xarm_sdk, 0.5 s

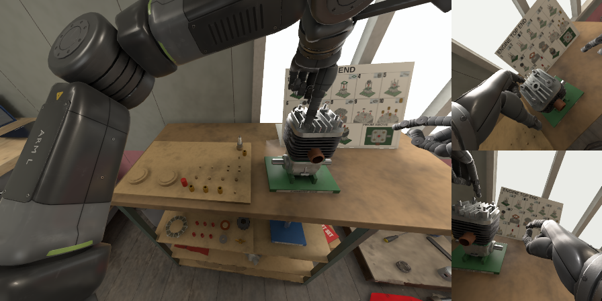R 528 -193 179, 29 49 -82, 92 9 38, 0, tips 33 78 94, 29 110 121, 5 40 64, -10 38 59, -22 37 55. L 530 9 251, 0 0 -100, -100 0 0, 71, tips 15 12 123, 15 -106 124, 6 -44 74, -10 -40 66, -21 -39 59. Base. Head 25 30. Camera 169 36 409, 68 37 -64, 41 -91 -8
right.set_servo_cartesian([528.2, -193.0, 178.8, 155.2, -24.9, 106.6])
right.set_gripper_position(0)
right.move_thumb(32.6, 77.8, 94.4)
right.move_index(29.2, 109.7, 121.1)
right.move_middle(5.3, 39.8, 64.4)
right.move_ring(-9.9, 38.0, 58.8)
right.move_little(-21.9, 37.0, 55.0)
left.set_servo_cartesian([529.7, 9.5, 251.1, 179.9, 0.1, -90.2])
left.set_gripper_position(633)
left.move_thumb(15.3, 11.8, 123.1)
left.move_index(15.0, -105.6, 123.7)
left.move_middle(6.1, -43.7, 74.0)
left.move_ring(-9.6, -40.2, 66.3)
left.move_little(-21.1, -39.4, 59.4)
base.move(0.0, 0.0, 0.0)
head.move(25.0, 30.1)

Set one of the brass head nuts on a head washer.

right.set_servo_cartesian([528.2, -193.1, 178.7, 155.2, -24.8, 106.6])
right.move_thumb(32.5, 78.4, 94.1)
right.move_index(29.2, 109.5, 121.2)
right.move_middle(5.4, 39.8, 64.3)
right.move_ring(-9.9, 37.3, 58.8)
right.move_little(-21.5, 37.2, 55.2)
left.set_servo_cartesian([508.2, 47.2, 255.4, 179.9, 0.3, -104.9])
left.set_gripper_position(352)
left.move_thumb(15.3, -11.8, 124.5)
left.move_index(15.1, -84.3, 125.3)
left.move_middle(6.1, -43.7, 73.7)
left.move_little(-20.9, -39.4, 59.5)
